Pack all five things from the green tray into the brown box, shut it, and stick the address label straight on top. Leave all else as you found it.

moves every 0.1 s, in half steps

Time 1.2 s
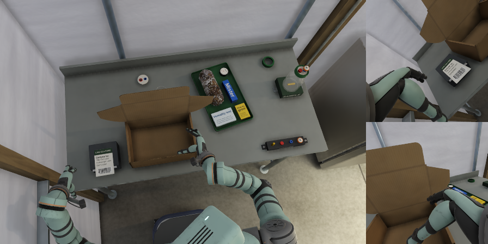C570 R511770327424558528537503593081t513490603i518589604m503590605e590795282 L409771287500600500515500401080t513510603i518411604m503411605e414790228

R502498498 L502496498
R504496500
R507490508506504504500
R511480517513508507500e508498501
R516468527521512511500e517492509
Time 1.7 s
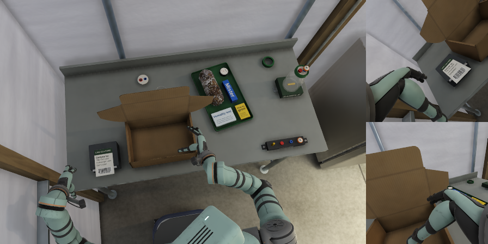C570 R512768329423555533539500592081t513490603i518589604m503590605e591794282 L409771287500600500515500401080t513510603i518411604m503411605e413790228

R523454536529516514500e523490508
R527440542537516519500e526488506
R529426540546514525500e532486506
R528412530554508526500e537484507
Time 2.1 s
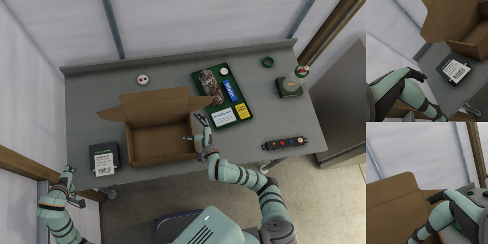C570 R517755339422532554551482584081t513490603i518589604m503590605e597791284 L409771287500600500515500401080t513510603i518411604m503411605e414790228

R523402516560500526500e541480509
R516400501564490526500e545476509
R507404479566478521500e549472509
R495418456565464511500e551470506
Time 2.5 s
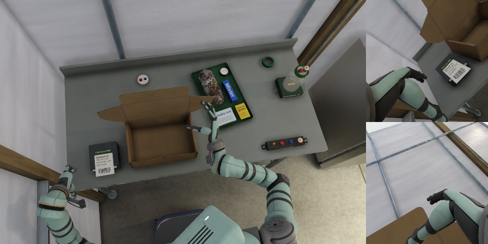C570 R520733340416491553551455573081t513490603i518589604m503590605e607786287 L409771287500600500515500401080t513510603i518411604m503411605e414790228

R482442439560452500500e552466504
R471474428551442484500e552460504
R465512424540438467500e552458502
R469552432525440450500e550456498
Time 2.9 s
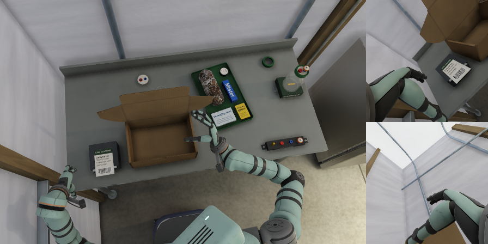C570 R513727324401488510515425564081t513490603i518589604m503590605e618777288 L409771287500600500515500401080t513510603i518411604m503411605e413790228

R480586447509446435500e550454496
R500614466496456422500e548452495
R525632488486474413500e546450493
R551636512480494409500e542450493
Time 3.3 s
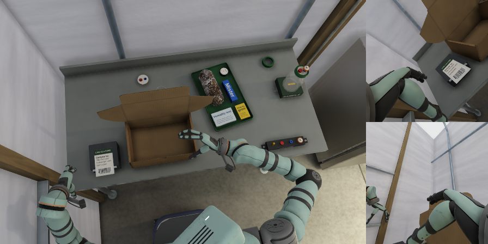C570 R513753316412542478454435560081t513490603i518589604m503590605e629767287 L409771287500600500515500401080t513510603i518411604m503411605e414790228

R579632535476512409500e538448493
R602618549476526411500e535446491
R618596556480538419500e529450490
R628572559487548427500e527454490
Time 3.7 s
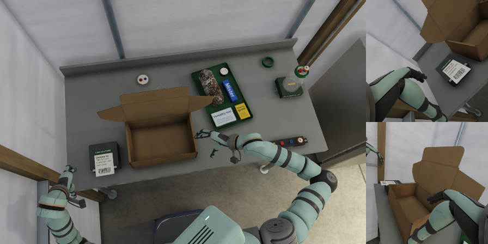C570 R536782326450584478439484578081t513490603i518589604m503590605e637756284 L409771287500600500515500401080t513510603i518411604m503411605e414790228

R632550559493552436500e523458490
R626530553500552446500e517464491
R613512544505548454500e514470493
R599500535505540464500e508476495
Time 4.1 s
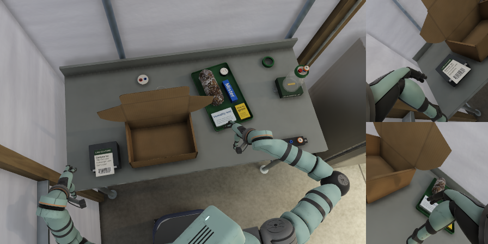C570 R565790339483598490473505596081t513490603i518589604m503590605e642748281 L409771287500600500515500401080t513510603i518411604m503411605e413790228

R578494527506532474500
R553492516507524479500
R529494508503514488500
R512496501
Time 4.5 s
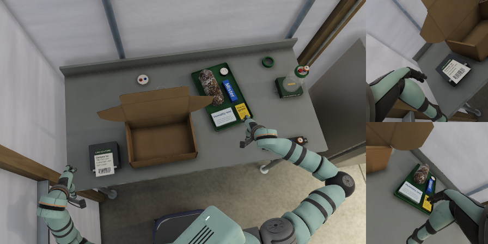C570 R578790344497600496492504600081t513490603i518589604m503590605e643744281 L409771287500600500515500401080t513510603i518411604m503411605e414790228

hold
hold
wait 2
R500496498
R500494496
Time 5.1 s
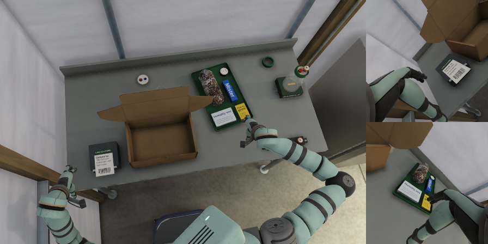C570 R578789344497600496492504600081t513490603i518589604m503590605e644744280 L409771287500600500515500401080t513510603i518411604m503411605e414790228

hold
hold
hold
B501498503
B504489515
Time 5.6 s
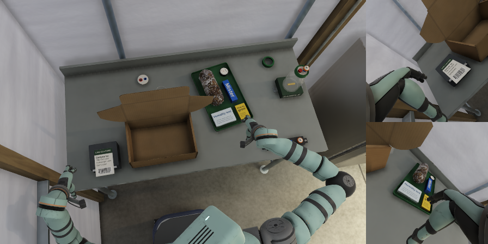C570 R578789344497600496492504600081t513490603i518589604m503590605e644744281 L409771287500600500516500401080t513510603i518411604m503411605e414790228

B510477532
B515467547
B519460558
B520456563
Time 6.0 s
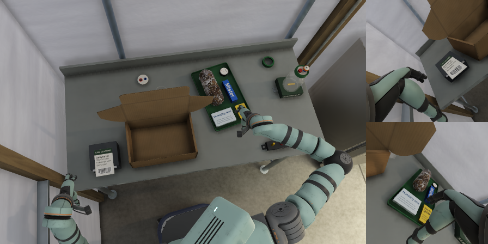C570 R572789358498600496478504598081t513490603i518589604m503590605e646744304 L413771279500600500529500404080t513510603i518411604m503411605e425790221

B520457562
R496496496502500500500 B518461556
B514469544
B509480529
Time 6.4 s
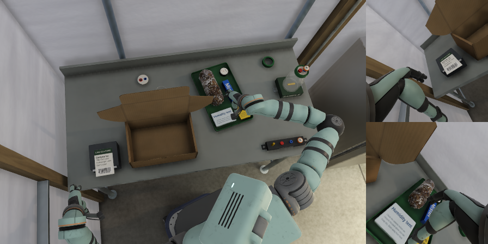C570 R563790376498600495462504592081t513490603i518589604m503590605e644744335 L420771271500600500545500411080t513510603i518411604m503411605e441790215

R495492490 B504492513
hold
hold
hold
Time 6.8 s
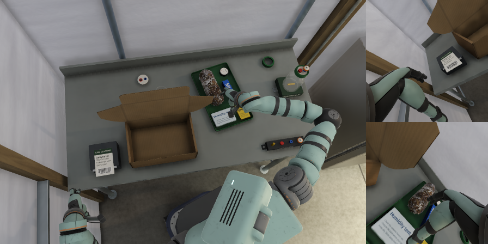C570 R560789377499600496460503592081t513490603i518589604m503590605e643744339 L419771268500600500547500412080t513510603i518411604m503411605e443790214

hold
hold
hold
hold
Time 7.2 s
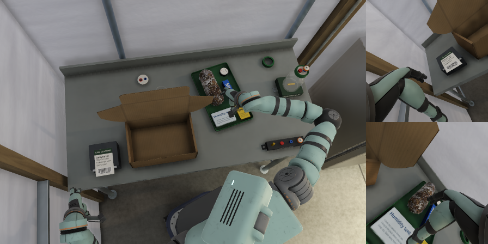C570 R561789377499600496460503592081t513490603i518589604m503590605e643744339 L420771269500600500547500412080t513510603i518411604m503411605e443790214

hold
R499524480504504500500t500502501i500498501m500497500
R500552466506508498500t500505501i500495501m500495500
R502554470506508498500m500495500
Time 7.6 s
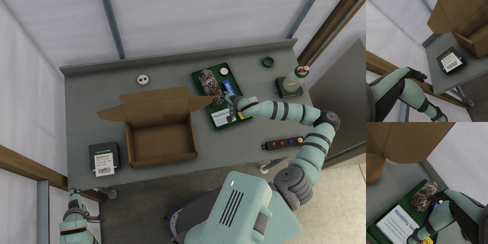C570 R560795374499600498463501593081t513492604i518587605m503587605e643747338 L419771269500600500547500412080t513510603i518411604m503411605e443790214

R500546478504506498500t500505500i500495500m500495500
R499526486502502500500t500508501i500496501m500498500
Rt500502500i500499500m500498500
hold
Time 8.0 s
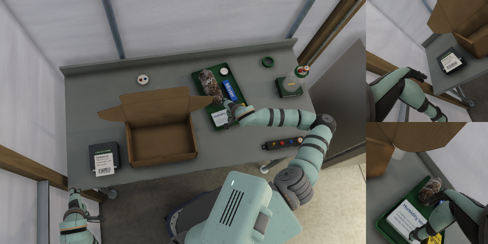C570 R560802371500600500465500594071t513499605i518582606m504583605e643752337 L419771269500600500547500412080t513510603i518411604m503411605e443790214

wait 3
R502498500
hold
R502496500
hold
hold
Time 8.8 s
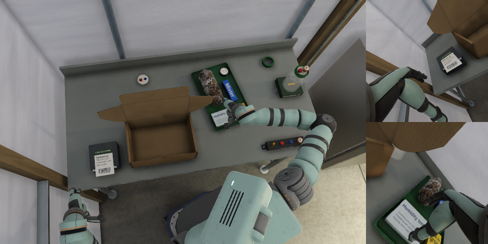C570 R560802371500600500465500594073t513497604i518582605m504583605e643752337 L419771269500600500547500412080t513510603i518411604m503411605e443790214

R500530500
R500562500
R502562498
R502544498
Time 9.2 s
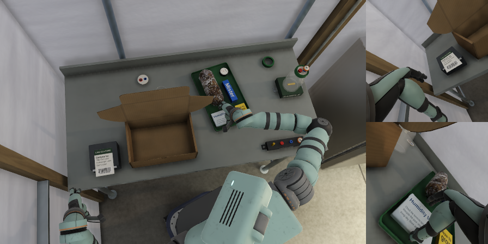C570 R560813371500600500465500594073t513497604i518582605m504583605e642758335 L419771269500600500547500412080t513510603i518411604m503411605e443790214

R500524502
R498510504
R498502502
R500500500
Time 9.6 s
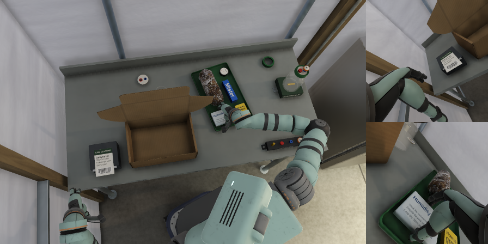C570 R560816372500600500465500594073t513497604i518582605m503582605e641761335 L419771269500600500547500412080t513510603i518411604m503411605e443790214

R502502498
R502502496
R502500498
hold
hold
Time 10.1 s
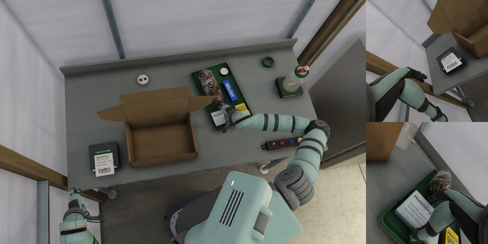C570 R560817372500600500465500594073t513497604i518582605m503582605e641761335 L419771269500600500547500412080t513510603i518411604m503411605e443790214

Rt500503500i500497500m500497500
Rt500506500i500495500m500495500
Rm500495500
Rt499500500i500501500m500495500
Rt500505501i500498501m500499500
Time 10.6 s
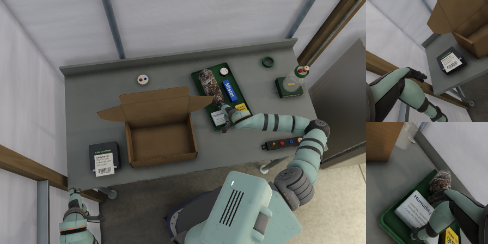C570 R560817372500600500465500594068t513499604i518580605m503578605e641761335 L419771269500600500547500412080t513510603i518411604m503411605e443790214

Rt500509501i500495501m500499500
R500490496t501514501i500492501m500498500
R495462484m500496500
R486430471t500511500
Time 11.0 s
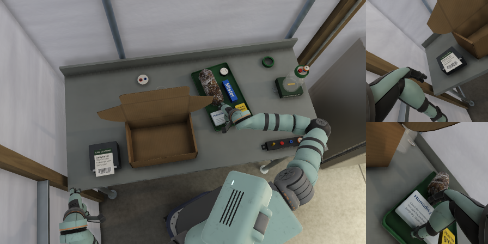C570 R559811370500600500465500594064t513503605i518578606m503579605e641760335 L419771269500600500547500412080t513510603i518411604m503411605e443790214

R477418454500504500500
R465420436t500509500
R455428431500504500500m500496500
R447434432500506498500t500509500i500492500m500495500
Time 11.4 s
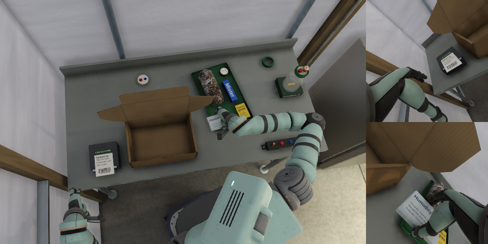C570 R551795356500600501468499595062t513504605i518578606m503578605e635757340 L419771269500600500547500412080t513510603i518411604m503411605e443790214

R435440436500508498500
R424446443498508500500e385478552
R414454450498508500500
R407464456500508500500
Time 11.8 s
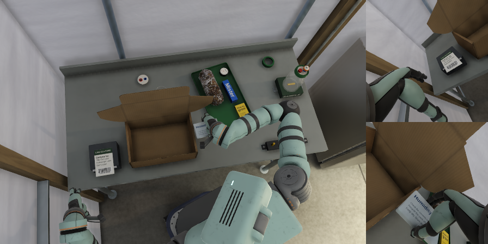C570 R533785345500600500474500597061t513503605i518576606m503577605e611752351 L419771269500600500547500412080t513510603i518411604m503411605e443790214

R403476461500508500500e367440525
R403488461500508500500e372432511
R403504467500508502500e383456494
R412516474500508502500e401492483
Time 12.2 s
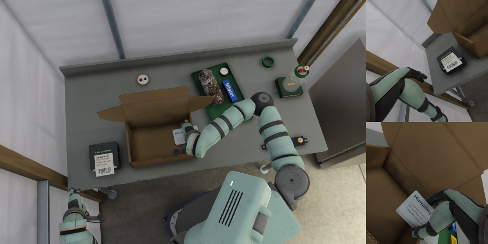C570 R511785337501600501481499598061t513503605i518576606m504577605e582739353 L419771269500600500547500412080t513510603i518411604m503411605e443790214

R447512486t501510500
R486502495
hold
hold
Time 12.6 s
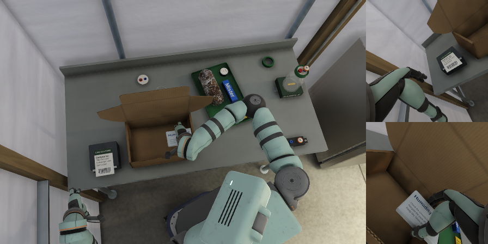C570 R507786336501600501482499598061t513504605i518576606m504577605e575740351 L419771269500600500547500412080t513510603i518411604m503411605e442790214

hold
hold
R483534517498502500500
R471570538498504500500
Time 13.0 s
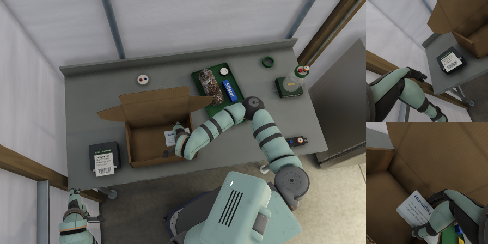C570 R504791339501600500483500599061t513504605i518576606m504577605e574744351 L419771269500600500547500412080t513510603i518411604m503411605e442790214

R481586547500504502500
R495588546
R504576534
R507560520
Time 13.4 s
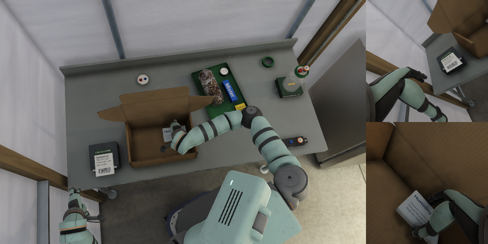C570 R502810347500600500484500599061t513504605i518576606m504577605e577758347 L419771269500600500547500412080t513510603i518411604m503411605e442790214

R505548510
R502538504
R502520502
hold
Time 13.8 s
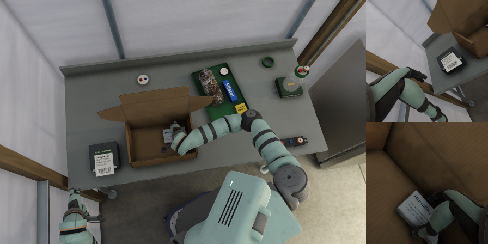C570 R502817348500600500484500599061t513504605i518576606m503577605e578763346 L419771269500600500547500412080t513510603i518411604m503411605e442790214

R504498500
hold
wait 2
R502496498t501505500i499497500m500498500
R502494498t499500500i500499500m500499500
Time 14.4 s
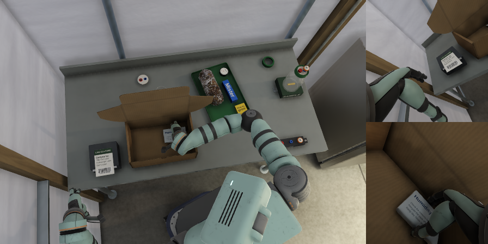C570 R503817348500600500484500599061t513503605i518576606m503577605e578763346 L419771269500600500547500412080t513510603i518411604m503411605e442790214

Rt500499500i500501500m500501500
R504494498t500499500i500502500m500502500
R504494498t500499500i500503500m500503500
R504488496t500498500i500503500m500503500
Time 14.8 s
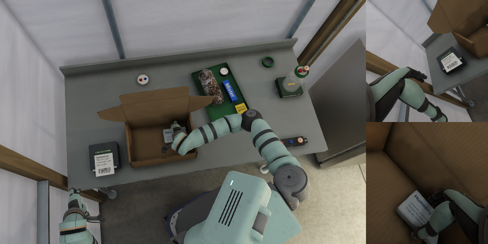C570 R503816348500600500484500599066t513501605i518579605m503579605e578763346 L419771269500600500547500412080t513510603i518411604m503411605e442790214

R507458489500494500500t500493500i500506500m500506500
R513428481500486500500
R522418472500478500500i500502500
R528422466500470498500
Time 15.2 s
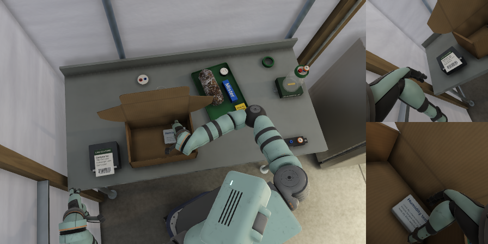C570 R505804344499600500474500597078t513494605i518585605m503584606e581757349 L419771269500600500547500412080t513510603i518411604m503411605e442790214

R532432466500464498500
R534442468500464500500i500501500
R534448470500464500500i500501500
R534452474500464498500
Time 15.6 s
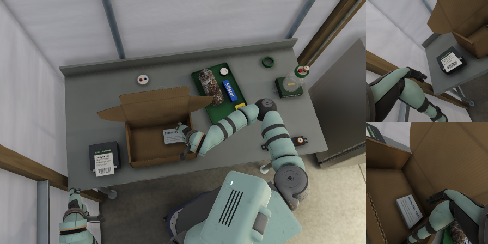C570 R512790337500600501449499586078t513494605i518585606m503585605e590751353 L419771269500600500547500412080t513510603i518411604m503411605e442790214

R538456475498464498500
R543460481498466500500
R549464488500466500500
R556472498500464500500
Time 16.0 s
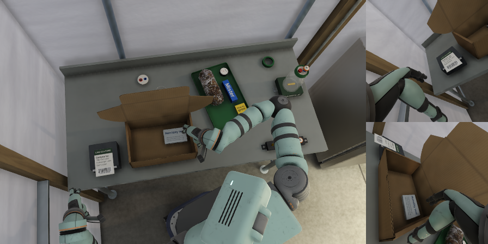C570 R521782333500600501428499569078t513494605i518585606m503585605e603746354 L419771269500600500547500412080t513510603i518411604m503411605e442790214

R565482513498464500500
R574492527498466500500
R581504540500466500500
R582516550500464498500
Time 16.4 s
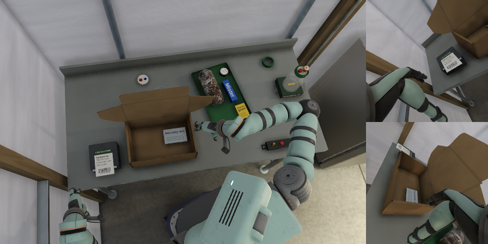C570 R537780339500600500412500547078t513494605i518585606m503585605e629744347 L419771269500600500547500412080t513510603i518411604m503411605e442790214

R580526554500464498500
R576530557500464500500
R572536559502464500500
R569540563502464500500
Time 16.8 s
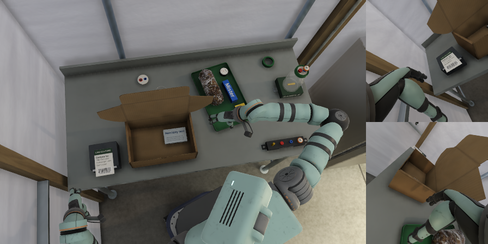C570 R554788352500600500402500522078t513494605i518585606m503585605e648738335 L419771269500600500547500412080t513510603i518411604m503411605e442790214

R567540563500464500500
R567540563502464500500
R566538559502464500500
R566534555502464500500
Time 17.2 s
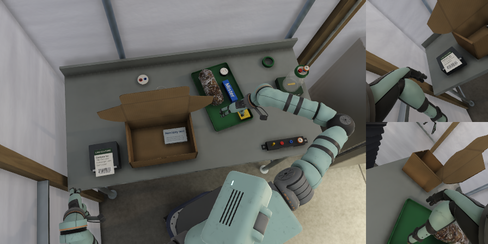C570 R568797367500600500400500495078t513494605i518585606m503585605e652740332 L419771269500600500547500412080t513510603i518411604m503411605e442790214

R564526550502464500500
R561518544502466498500
R550508531502470498500
R535500518502478498500
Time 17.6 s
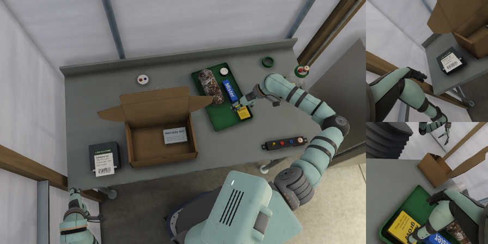C570 R581802377499600500405499470078t513494605i518585606m503585605e650745333 L420771269500600500547500412080t513510603i518411604m503411605e442790214

R519496507502488498500
hold
hold
R500496498500500500500
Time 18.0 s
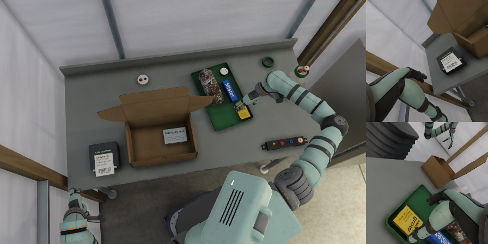C570 R584802378500600500406500465078t513494605i518585606m503585605e649745333 L420771269500600500547500412080t513510603i518411604m503411605e442790214

hold
R500498498
hold
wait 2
R500498496
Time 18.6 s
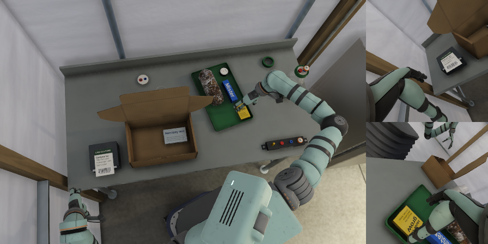C570 R584802378500600500406500465078t513494605i518585606m503585605e649745333 L419771269500600500547500412080t513510603i518411604m503411605e442790214

hold
hold
hold
R500510498t500505500i500496500m500495500
R500524500i500490500m500490500
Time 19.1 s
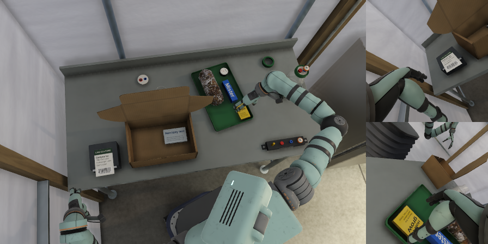C570 R584803378500600500406500465077t513495605i518584606m503584605e649746333 L419771269500600500547500412080t513510603i518411604m503411605e442790214

R500530500m500495500
R498528498t499504500i500497500m500495500
R498524498t499504500i500498500m500497500
R500520498t500504500
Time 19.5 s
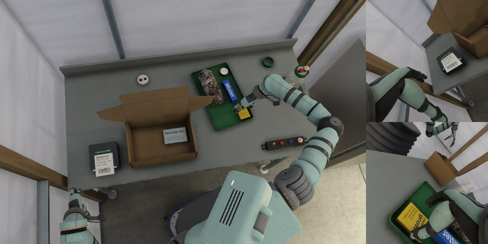C570 R583810378500600500406500465063t513501605i518576606m504576605e648750333 L420771269500600500547500412080t513510603i518411604m503411605e442790214

R500518498t500502500i500499500m500499500
R500518498t500506501i500496500m500498500
R502516498t500501500i500501500m500499500
R502512498t500504500i500499500m500498500
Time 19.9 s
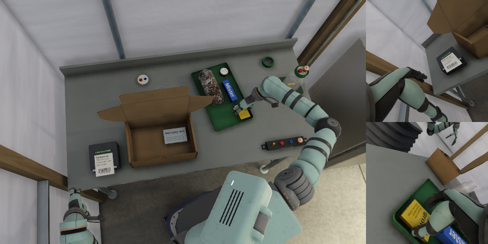C570 R583815378500600500406500465056t513505605i518573606m504574606e647753333 L419771269500600500547500412080t513510603i518411604m503411605e442790214

R500506498t500498500i500501500m500501500
Rt500500499i500499500m500499500
Rt500497500i500501500m500501500
hold
Rt500496500
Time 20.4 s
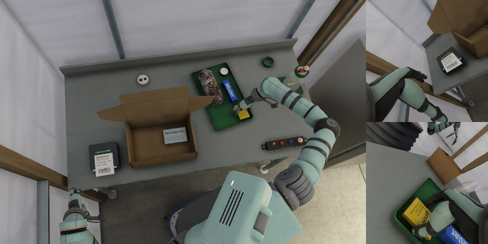C570 R583816378500600500406500465056t513506605i518574606m504574606e647754333 L419771269500600500547500412080t513510603i518411604m503411605e442790214

Rt500496499
R500496498t500496499
R496496496
R494496496
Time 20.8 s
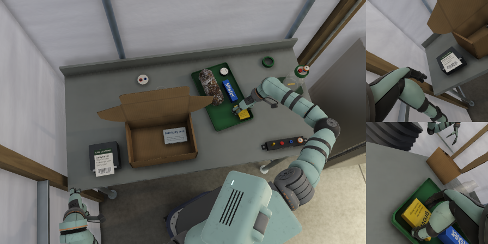C570 R583816378500600500406500465059t513503604i518575606m504575605e647754333 L419771269500600500547500412080t513510603i518411604m503411605e442790214

R492498495t500499500
R492498495t500501501
R496500496
R500500498
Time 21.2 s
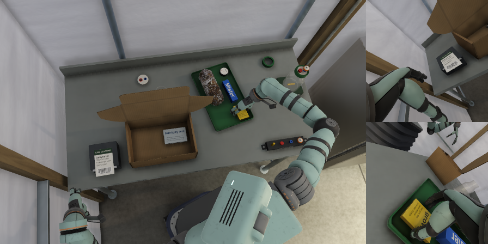C570 R581816377500600500406500465060t513502605i518575606m504575605e646754334 L419771269500600500547500412080t513510603i518411604m503411605e442790214

R504500500t500502500
R506500500
R504502500
hold
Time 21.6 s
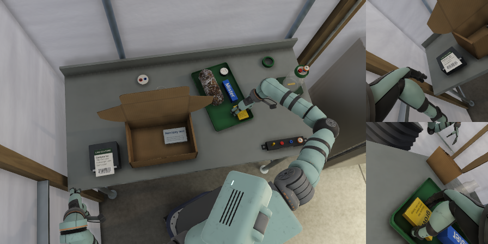C570 R582817378500600500406500465058t513504605i518575606m504575605e646755333 L420771269500600500547500412080t513510603i518411604m503411605e442790214

hold
hold
Rt500504500i500497500m500495500
Rt500510500i500491500
Rt500509500i500490500m500495500
